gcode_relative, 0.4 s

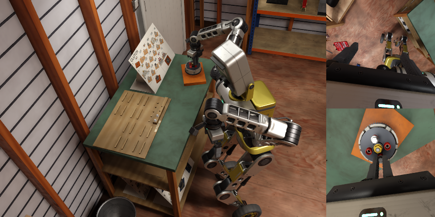R 83 -578 130, 0 0 -100, -84 -54 0, 11. L 283 287 466, 0 0 -100, 0 -100 0, 110. Base. Camera 550 981 1527, -9 -66 -75, -97 24 -10

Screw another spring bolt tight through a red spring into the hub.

T1 G91 G1 X0.1 Y-0.3 Z-0.3 A0.0 B-0.1 C-50.9 S6.9
